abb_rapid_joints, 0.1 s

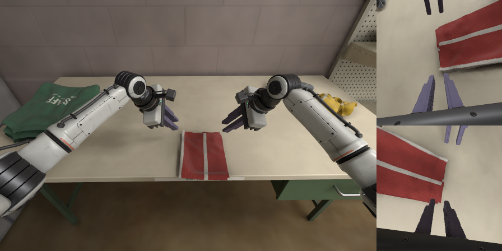R joints 58 24 -42 69 59 -75 -69, 673 -142 898, 40 38 -83, 90 1 43, 22. L joints 65 15 -54 63 58 -69 -58, 685 52 899, 41 -37 -83, -90 -1 -44, 22. Torso joints 356. Base. Head 0 40. Camera 155 0 1334, 77 0 -64, 0 -100 0
T_ROB_R: MoveAbsJ [58.2,24.1,-41.9,69.2,59.2,-74.7,-69.4], vmax, fine, tool0;
T_ROB_R: g_MoveTo 21.8;
T_ROB_L: MoveAbsJ [64.9,15.2,-53.7,63.1,57.8,-68.9,-58.5], vmax, fine, tool0;
T_ROB_L: g_MoveTo 22.2;
Set_torso [355.7];
Set_base [0.0,0.0,0.0];
Set_head [0.0,40.0];

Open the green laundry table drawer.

T_ROB_R: MoveAbsJ [59.4,25.0,-41.2,69.0,60.3,-76.2,-70.3], vmax, fine, tool0;
T_ROB_L: MoveAbsJ [65.9,16.4,-52.8,63.6,58.9,-70.4,-59.4], vmax, fine, tool0;
Set_head [0.0,39.9];
